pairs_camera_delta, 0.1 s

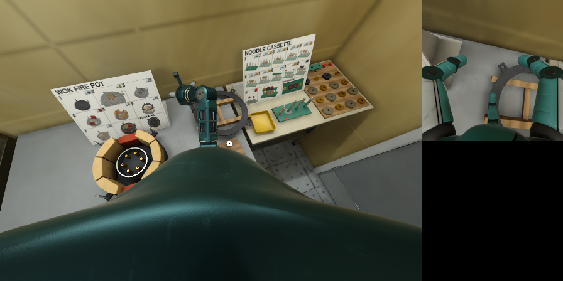R -129 -228 768, -19 -25 95, 98 2 20, 104, tips 0 -60 152, 52 30 153, -53 30 153. Base. Camera 752, 0 -41 -91

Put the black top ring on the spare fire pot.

position x=+43 y=+11 z=+15 rotation rx=-6.5 ry=+3.5 rz=-4.3 grip=-16 thumb thumb_x=+0 thumb_y=+4 thumb_z=+0 index index_x=-10 index_y=-6 index_z=+0 middle middle_x=+10 middle_y=-6 middle_z=+0 | base forward=+0 left=+0 turn_left=+0.0
